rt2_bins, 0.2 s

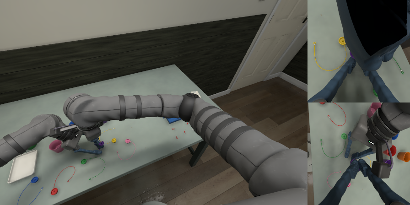R 427 196 138, 24 24 -94, 85 41 32, 0. L 428 204 18, -11 -55 -83, -98 20 0, 14. Camera 99 -14 648, 68 -12 -72, -17 -98 0

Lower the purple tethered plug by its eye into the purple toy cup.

0 128 128 128 128 128 128 255 128 128 128 128 128 128 255
